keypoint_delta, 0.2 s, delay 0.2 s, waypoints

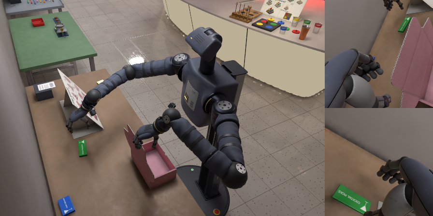R -432 1076 1094, 0 100 0, -95 0 -31, 73, tips 15 3 124, 21 91 125, 4 91 126, -13 91 122, -28 92 108. L -45 901 831, 0 100 -1, 97 0 -24, 40, tips 15 -20 124, 21 -75 126, 4 -75 126, -12 -75 122, -27 -77 109. Base. Camera 2045, 2 64 77, 100 -3 0

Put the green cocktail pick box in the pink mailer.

R494573497494501498502500502t500500500i500500501m500500500r500500500l500500500 L500500500504500499496499502t500499500i500500500m500500500r500499500l500500500 B500500500
